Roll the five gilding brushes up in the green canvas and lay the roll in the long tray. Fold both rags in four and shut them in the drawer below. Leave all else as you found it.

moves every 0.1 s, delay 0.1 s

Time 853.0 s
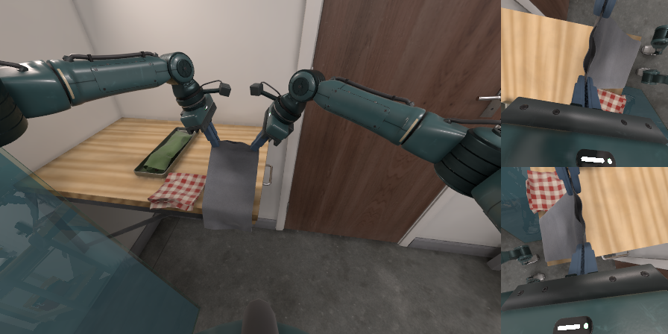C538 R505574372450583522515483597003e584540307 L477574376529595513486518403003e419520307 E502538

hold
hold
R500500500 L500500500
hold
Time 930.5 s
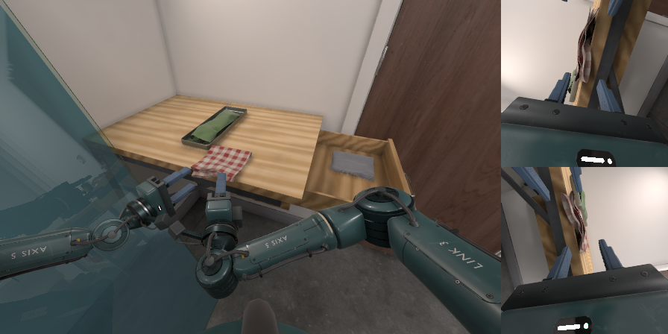C538 R485584344492500600500400500052e560567306 L460588356557500582500600500050e376559266 E502538

L503499505
L503500505500502500500
L503500505
L502500505500501500500
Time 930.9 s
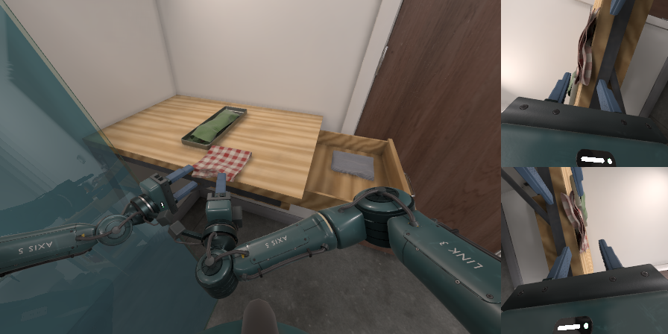C538 R485584344492500600500400500052e560567306 L461588358559500581500600500050e377560268 E502538

L503499505
L503499505
L502499505
L502499505
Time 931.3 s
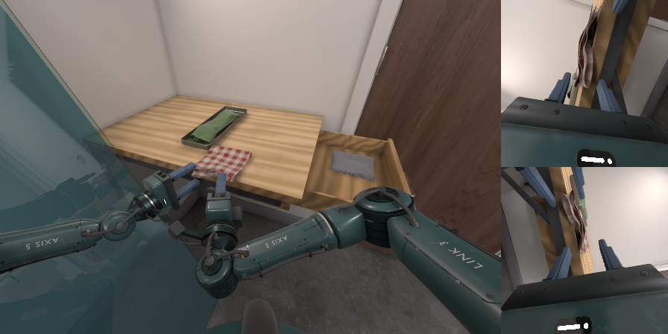C538 R485584344492500600500400500052e560567306 L463588360559500580500600500050e378561269 E502538

L502498504500501500495
L501496502
L499495499
L499495497
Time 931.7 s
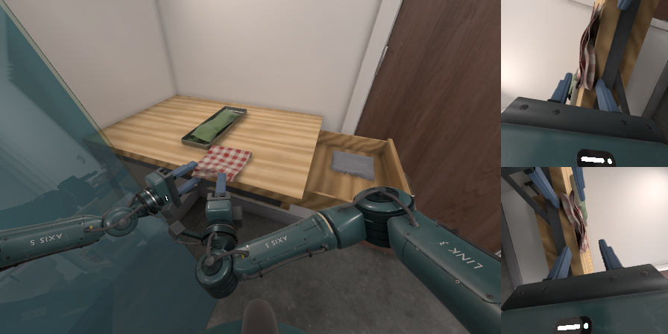C538 R485584344492500600500400500052e560567306 L463587362560500580500600500045e378560270 E502538

L499495497500500500493
L499494499
L500494500
L500494500500500500496
